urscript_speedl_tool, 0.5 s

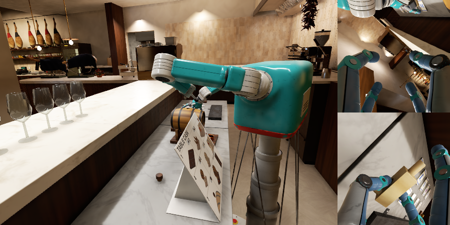R 167 429 1481, -37 76 54, 21 -49 84, 15, tips 0 -14 122, 76 0 122, 0 14 122, -85 0 118. L 96 207 1228, 3 15 99, -7 99 -15, 65, tips 0 41 124, 38 0 124, 0 -37 123, -38 0 124. Base. Camera 555, -1 28 96, 100 4 0

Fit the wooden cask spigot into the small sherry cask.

speedl(in_tool([0.095, 0.082, -0.057, -0.45, 0.57, -0.92]), a=5) # right
rq_move(254) # right
set_thumb([0.000, 0.000, 0.000]) # right
set_index([0.000, 0.000, 0.000]) # right
set_middle([0.000, 0.000, 0.000]) # right
set_ring([0.000, 0.000, 0.000]) # right
speedl(in_tool([0.147, 0.007, 0.025, 0.16, -0.47, -1.00]), a=5) # left
rq_move(136) # left
set_thumb([0.000, -0.003, -0.002]) # left
set_index([0.000, 0.000, -0.001]) # left
set_middle([0.000, -0.002, -0.001]) # left
set_ring([0.000, 0.000, -0.001]) # left
set_base([0.000, 0.000, 0.000])
